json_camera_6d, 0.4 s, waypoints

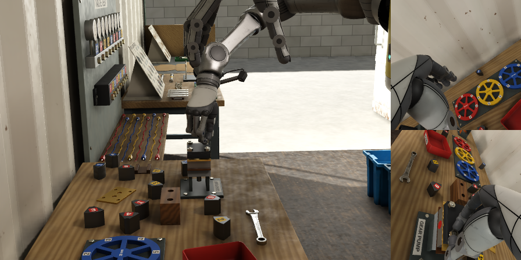R 27 30 1377, 2 97 25, -38 24 -89, 2, tips 17 37 123, 19 63 124, 7 47 80, -11 44 71. L 61 -105 728, 2 97 25, 100 -2 1, 104, tips 9 10 133, 25 -112 135, 6 -113 135, -11 -113 131. Base. Camera 1349, -2 -97 -25
{"right": {"position": [0.027, 0.030, 1.377], "rotation": [0.925, 0.082, -0.371, -0.380, 0.242, -0.893], "gripper": 0.002, "thumb": [0.017, 0.037, 0.123], "index": [0.019, 0.063, 0.124], "middle": [0.007, 0.047, 0.080], "ring": [-0.011, 0.044, 0.071]}, "left": {"position": [0.061, -0.105, 0.728], "rotation": [-0.017, -0.250, 0.968, 1.000, -0.025, 0.012], "gripper": 0.104, "thumb": [0.009, 0.010, 0.133], "index": [0.025, -0.112, 0.135], "middle": [0.006, -0.113, 0.135], "ring": [-0.011, -0.113, 0.131]}, "base": [0.000, 0.000, 0.000]}

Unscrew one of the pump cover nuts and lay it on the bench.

{"right": {"position": [0.026, 0.032, 1.377], "rotation": [0.999, -0.022, 0.025, 0.030, 0.255, -0.967], "gripper": 0.000, "thumb": [0.018, 0.047, 0.119], "index": [0.020, 0.057, 0.120], "middle": [0.007, 0.047, 0.076], "ring": [-0.011, 0.044, 0.068]}, "left": {"position": [0.061, -0.105, 0.728], "rotation": [-0.018, -0.250, 0.968, 1.000, -0.025, 0.012], "gripper": 0.104, "thumb": [0.009, 0.010, 0.133], "index": [0.025, -0.112, 0.135], "middle": [0.006, -0.113, 0.135], "ring": [-0.011, -0.113, 0.131]}, "base": [0.000, 0.000, 0.000]}
